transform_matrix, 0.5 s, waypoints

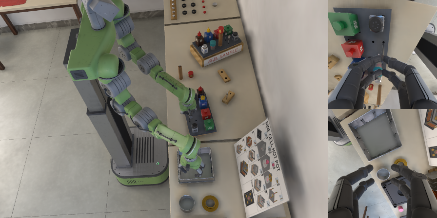R 411 -529 229, 0 0 -100, 92 -39 0, 40, tips 19 -28 146, 18 28 147, -18 28 146, -18 -28 146. L 413 -112 128, 0 28 -96, -99 -14 -5, 1, tips 18 8 146, 18 -9 146, -18 -7 146, -18 5 146. Base. Camera 424 -1126 1612, -9 57 -82, 99 -1 -11
right matrix: 0.389 0.921 -0.002 0.411 0.921 -0.389 0.004 -0.529 0.003 -0.003 -1.000 0.229; gripper: 0.040; thumb: 0.019 -0.028 0.146; index: 0.018 0.028 0.147; middle: -0.018 0.028 0.146; ring: -0.018 -0.028 0.146
left matrix: 0.151 -0.989 0.005 0.413 -0.949 -0.144 0.281 -0.112 -0.277 -0.047 -0.960 0.128; gripper: 0.001; thumb: 0.018 0.008 0.146; index: 0.018 -0.009 0.146; middle: -0.018 -0.007 0.146; ring: -0.018 0.005 0.146
base: 0.000 0.000 0.000

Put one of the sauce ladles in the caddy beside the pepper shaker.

right thumb: 0.018 -0.028 0.146; middle: -0.018 0.028 0.147; ring: -0.018 -0.027 0.146
left matrix: 0.146 -0.989 -0.011 0.414 -0.948 -0.143 0.283 -0.116 -0.282 -0.031 -0.959 0.127; gripper: 0.000; thumb: 0.018 0.001 0.143; index: 0.018 0.000 0.143; middle: -0.018 0.001 0.143; ring: -0.018 -0.004 0.141
base: 0.001 0.001 0.000
